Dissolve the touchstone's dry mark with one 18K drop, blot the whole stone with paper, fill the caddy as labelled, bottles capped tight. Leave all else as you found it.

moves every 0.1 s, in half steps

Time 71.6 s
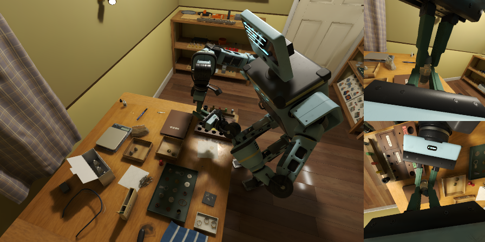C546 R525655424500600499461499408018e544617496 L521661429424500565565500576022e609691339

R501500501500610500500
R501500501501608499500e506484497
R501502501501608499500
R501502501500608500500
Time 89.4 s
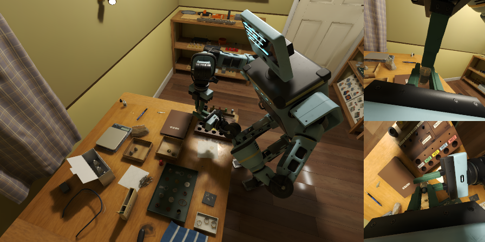C546 R525654424500600500573500431016e543621495 L521661429424500565565500576022e609691339

hold
hold
R500500500500508500500
R500502500500546500500e503490506
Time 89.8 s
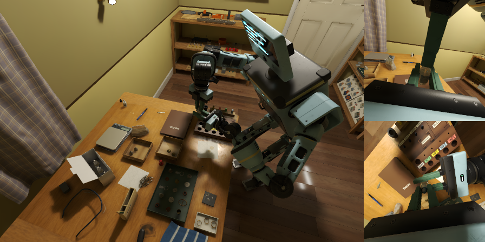C546 R525654424500600500568500427016e543621495 L521661429424500565565500576022e609691339

R500504500500586500500
R500506500500604500500e503488503
R500506500500608500500
R500504500501608501500
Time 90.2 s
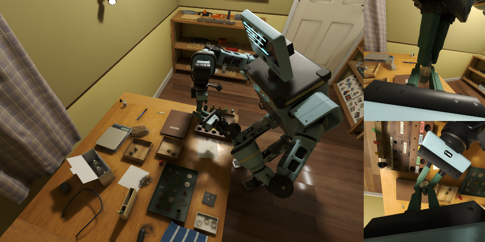C546 R525655424501600499499499400016e544618496 L521661429424500565565500576022e609691339

R500504500501608501500e504486498
R501504499501610501500
R501504499501610501500
R501504499501608501500e506488500
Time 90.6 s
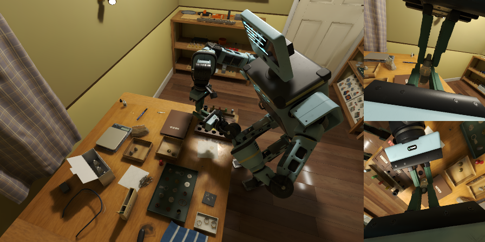C546 R525655424500600500426500433016e545616496 L521661429424500565565500576022e609691339

R500504500500608500500
R501504499500608500500e507484501
R500504500500608500500
R501504499501608501500
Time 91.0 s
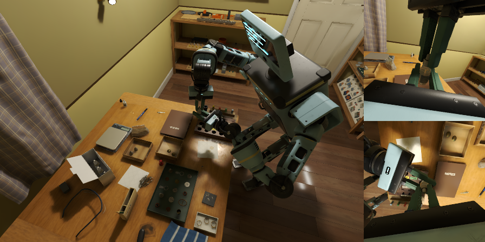C546 R525655424501600500400501496016e546612497 L521661429424500565565500576022e609691339

R500504497500608503500
R500504497500608503500
R500504500499610501500
R500504500500610500500e507484501
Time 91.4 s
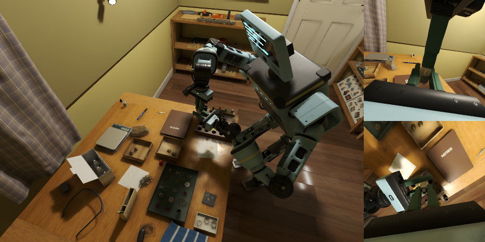C546 R525655424501600500437501577016e547611497 L521661429424500565565500576022e609691339

R499504499501608501500
R499504499501606501500e511480497
R499506499500606503500
R500504500500608503500
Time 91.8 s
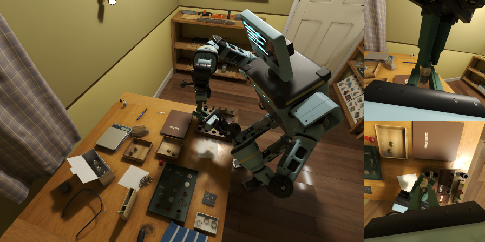C546 R525655424500600500511500599016e549607496 L520661429424500565565500576022e609691339

R500504500501610501500e513480495
R499504499501610501500
R499504499501608501500
R500504500500608500500e514480494
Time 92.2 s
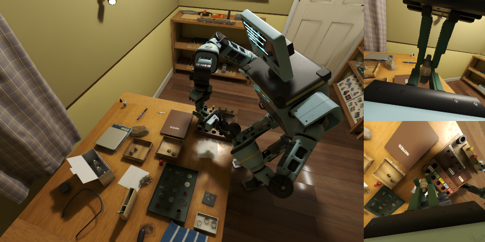C546 R525655424501600500580500560016e551603496 L520661429424500565565500576022e609691339

R500504500500602500500
R500504500501562501500
R500504500501522501500
hold
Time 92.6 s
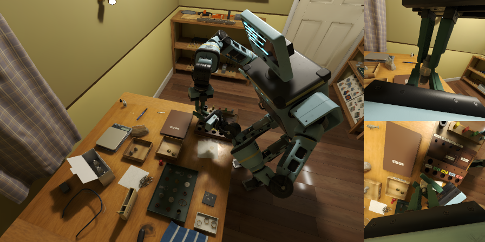C546 R525655424500600500597500525016e553600495 L521661429424500565565500576022e609691339

hold
R500500500500500500500
hold
L500500500500500500500
hold
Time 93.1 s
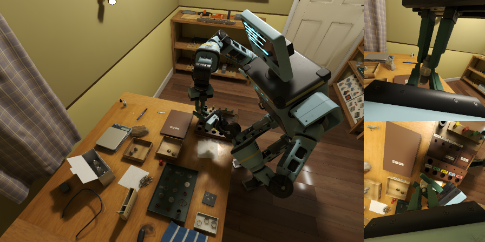C546 R525655424501600500597500524016e553600495 L521661429424500565565500576022e609691339

R500502500500500500511
hold
hold
hold
R500500500500496500500
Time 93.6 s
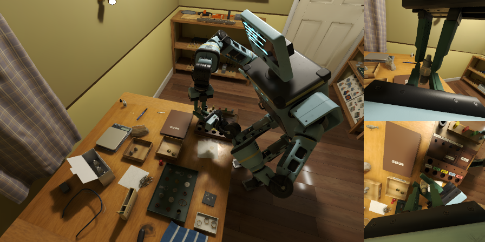C546 R525655424501600500597499524027e553600495 L521661429424500565565500576022e609691339

R500500500501458501500e485522505
R500502500501414501500
R499504501500390500500
R500502500501384499500e487524502
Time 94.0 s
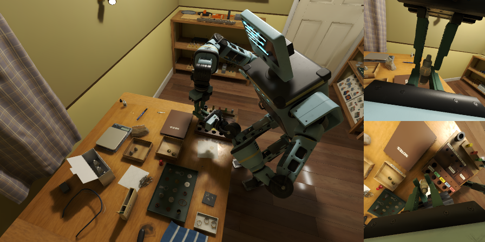C546 R525656424500600500571500570027e549606496 L521661429424500565565500576022e609691339

R501500499501384499500
R501500499500384500500e492516500
R500500500500384500500
R500500500500384500500e492516500
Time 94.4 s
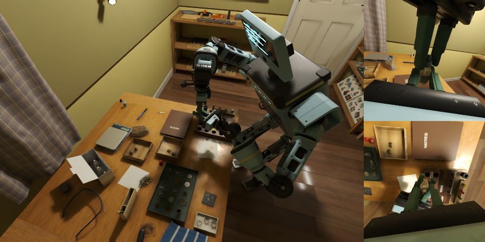C546 R525656424500600500492500600027e547610497 L521661429424500565565500576022e609691339

R500500500501384499500
R500500500501384499500e494514497
R500500500500386500500e497504500
R500500500500392500500
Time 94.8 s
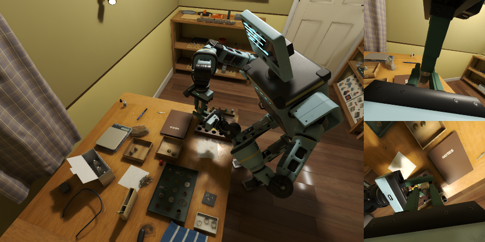C546 R525656424500600500426500567027e546612497 L521661429424500565565500576022e609691339

R500500500500390500500e496510499
R500500500500388500500
R500500500500384500500
R500500500501384499500e496514496
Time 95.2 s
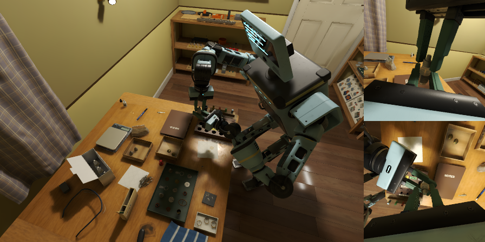C546 R525655424500600500402500479027e544616497 L521661429424500565565500576022e609691339

R500500500500384500500
R500500500500384500500e497508500
R500500500500384500500
R501500499500382500500
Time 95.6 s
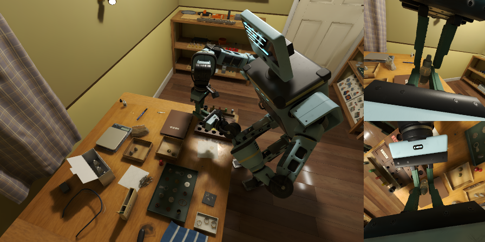C546 R525655424500600500453500412027e544618496 L521661429424500565565500576022e609691339

R500500500500384500500e497510497
R500500500500384500500
R500498500500384500500
R500500500500384500500e497510497
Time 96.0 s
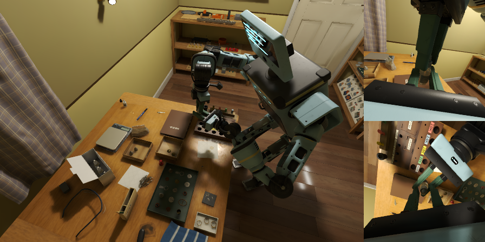C546 R525655424500600500527500404027e543621495 L521661429424500565565500576022e609691339

R500500500500412500500
R500500500500460500500
hold
hold
